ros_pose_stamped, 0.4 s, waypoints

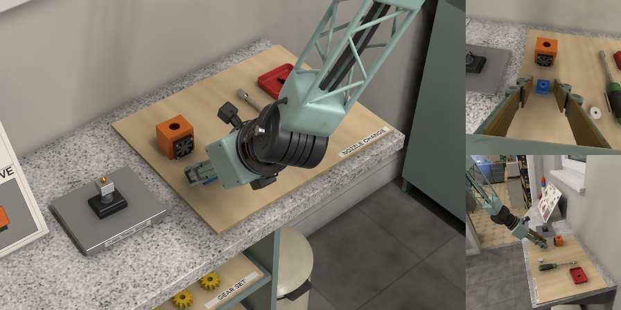R 541 -739 43, -4 -67 -74, -100 6 1, 52. Base. Camera 1123 78 1053, -44 -56 -70, -78 62 -1
pose: {position: {x: 0.5406, y: -0.7394, z: 0.0427}, orientation: {x: 0.641, y: -0.677, z: 0.245, w: 0.265}}
gripper: {position: 0.0521}
base: {forward: 0.0000, left: 0.0000, turn_left: 0.000}

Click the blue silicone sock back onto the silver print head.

pose: {position: {x: 0.5404, y: -0.7417, z: 0.0411}, orientation: {x: 0.640, y: -0.678, z: 0.252, w: 0.262}}
gripper: {position: 0.0241}
base: {forward: 0.0001, left: 0.0002, turn_left: 0.000}
